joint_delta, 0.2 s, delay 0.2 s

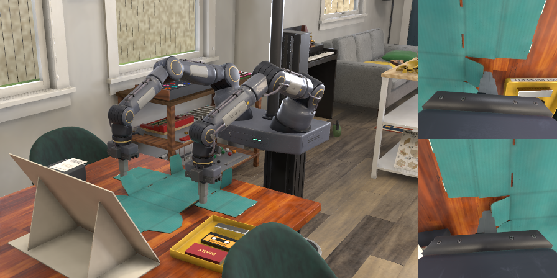R joints 0 77 0 36 -22 69 6, 667 -180 51, 0 0 -100, -6 100 0, 0. L joints -2 73 -1 46 -21 64 15, 647 173 52, 1 0 -100, -6 100 0, 0. Torso joints 510. Base. Camera 1763 1095 734, -74 -60 -31, -63 78 0

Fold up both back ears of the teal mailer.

R449514505494511511546500 L452526509465514522539501 B500500500
